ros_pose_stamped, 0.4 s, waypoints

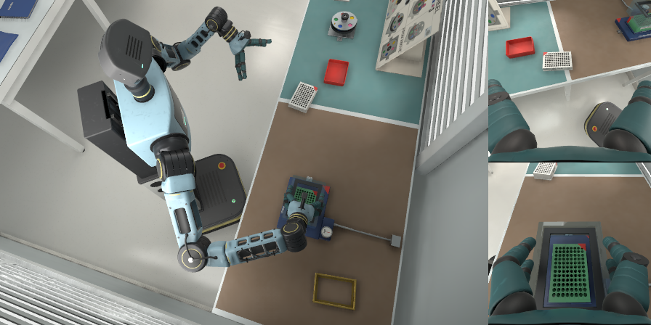R 433 -403 122, 45 61 -65, 81 -59 1, 96, tips 19 -56 131, 19 56 131, -19 66 128, -19 -66 128. L 455 150 201, 47 -57 -68, -77 -64 1, 112, tips 19 95 113, 19 -95 113, -19 -92 115, -19 93 114. Base. Camera 263 -648 1218, 1 38 -93, 94 -32 -12
right_pose: {position: {x: 0.4328, y: -0.4034, z: 0.1218}, orientation: {x: -0.808, y: -0.415, z: -0.375, w: 0.184}}
right_gripper: {position: 0.0959}
right_thumb: {thumb_x: 0.0186, thumb_y: -0.0562, thumb_z: 0.1313}
right_index: {index_x: 0.0186, index_y: 0.0558, index_z: 0.1313}
right_middle: {middle_x: -0.0186, middle_y: 0.0660, middle_z: 0.1284}
right_ring: {ring_x: -0.0186, ring_y: -0.0660, ring_z: 0.1284}
left_pose: {position: {x: 0.4553, y: 0.1502, z: 0.2006}, orientation: {x: 0.830, y: -0.387, z: 0.361, w: 0.173}}
left_gripper: {position: 0.1117}
left_thumb: {thumb_x: 0.0186, thumb_y: 0.0946, thumb_z: 0.1128}
left_index: {index_x: 0.0186, index_y: -0.0948, index_z: 0.1127}
left_middle: {middle_x: -0.0186, middle_y: -0.0921, middle_z: 0.1146}
left_ring: {ring_x: -0.0186, ring_y: 0.0928, ring_z: 0.1141}
base: {forward: 0.0000, left: 0.0000, turn_left: 0.000}

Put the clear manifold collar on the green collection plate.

right_pose: {position: {x: 0.4305, y: -0.4056, z: 0.1200}, orientation: {x: -0.806, y: -0.419, z: -0.373, w: 0.187}}
right_gripper: {position: 0.0963}
right_thumb: {thumb_x: 0.0186, thumb_y: -0.0559, thumb_z: 0.1315}
right_index: {index_x: 0.0186, index_y: 0.0564, index_z: 0.1314}
right_middle: {middle_x: -0.0186, middle_y: 0.0126, middle_z: 0.1293}
right_ring: {ring_x: -0.0186, ring_y: -0.0127, ring_z: 0.1292}
left_pose: {position: {x: 0.4551, y: 0.1506, z: 0.2007}, orientation: {x: 0.830, y: -0.387, z: 0.361, w: 0.173}}
left_thumb: {thumb_x: 0.0186, thumb_y: 0.0944, thumb_z: 0.1124}
left_index: {index_x: 0.0186, index_y: -0.0949, index_z: 0.1128}
left_middle: {middle_x: -0.0186, middle_y: -0.0936, middle_z: 0.1131}
left_ring: {ring_x: -0.0186, ring_y: 0.0945, ring_z: 0.1123}
